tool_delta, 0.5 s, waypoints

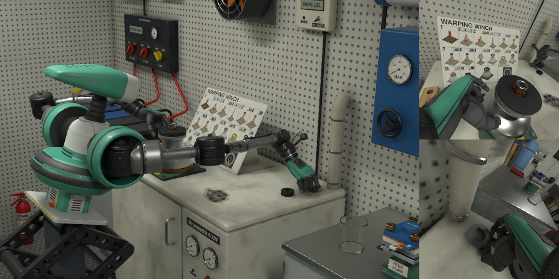R 365 787 1953, 18 98 12, 58 -1 -82, 9, tips 18 30 106, 18 63 108, 6 45 63, -10 43 56, -22 42 51. L -187 649 2241, 40 70 -60, -82 -2 -57, 44, tips 15 -6 124, 15 -87 125, 7 -43 74, -10 -40 66, -21 -39 60. Base. Camera 1595, 0 29 96, 100 0 0

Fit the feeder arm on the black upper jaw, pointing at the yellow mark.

R481483457501498487491t501511495i502488494m500500500r500500499l501500500 L500500500t500500500i500500500m500500500r500500500l501500500 B500500500
